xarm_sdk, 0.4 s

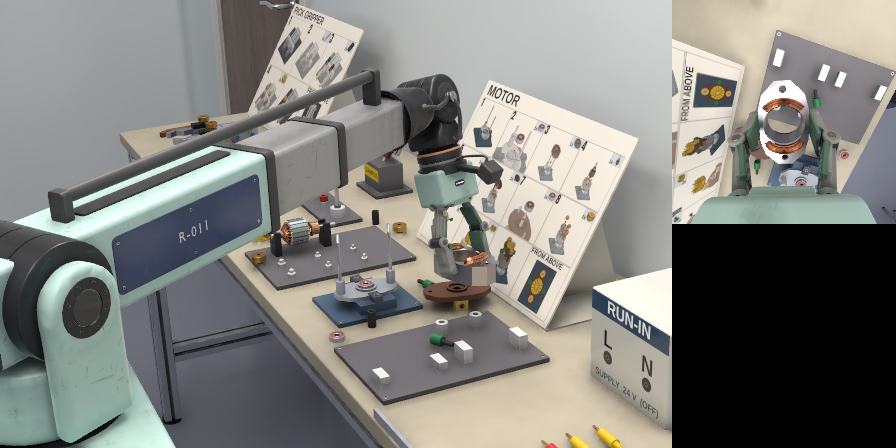R 676 294 108, 9 -28 -95, -95 -32 1, 58. Base. Camera -27 -997 729, 34 87 -36, 92 -39 -6
arm.set_servo_cartesian([676.2, 294.1, 107.7, 179.5, -17.3, -71.0])
arm.set_gripper_position(512)
base.move(0.0, 0.0, 0.0)

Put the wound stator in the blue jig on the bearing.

arm.set_servo_cartesian([655.2, 332.7, 125.0, 179.9, -17.4, -50.2])
arm.set_gripper_position(424)
base.move(0.0, 0.2, 0.0)
